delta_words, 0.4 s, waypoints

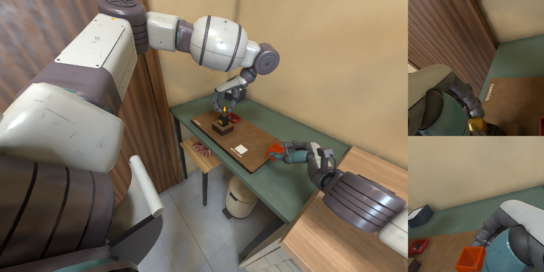R 276 374 339, -48 57 66, 81 0 59, 34, tips 22 29 153, 29 83 154, 6 83 155. L 100 334 577, 0 100 0, 98 0 -21, 19, tips 21 -36 153, 33 -76 154, 8 -76 154. Base. Camera 469, 0 66 75, 100 0 0

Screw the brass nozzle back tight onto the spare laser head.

R right 0 close 15t502529492i500480494m500489496 L right 1 down 16 cw 11 close 15t501478493i498511496m500511495 B500500500
